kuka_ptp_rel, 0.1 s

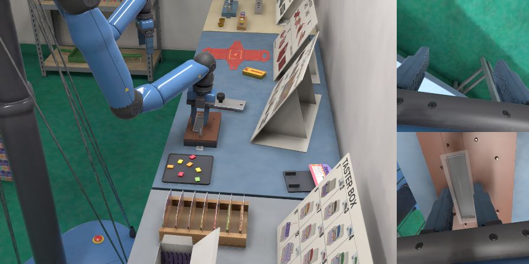R joints -20 11 90 5 -102 142, 466 -52 49, -6 8 -100, 86 -50 -9, 32. L joints 34 16 99 0 -115 -34, 446 457 134, 0 0 -100, 0 100 0, 94. Torso joints 755. Base. Camera -133 -1442 965, 33 78 -54, 92 -40 -1

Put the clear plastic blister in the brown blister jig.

R: PTP_REL {A1 0.22, A2 0.05, A3 -0.28, A4 0.01, A5 0.19, A6 -0.24}
R: GRIP(29.1)
L: PTP_REL {A1 -0.06, A2 0.03, A3 -0.05, A4 -0.03, A5 0.01, A6 0.05}
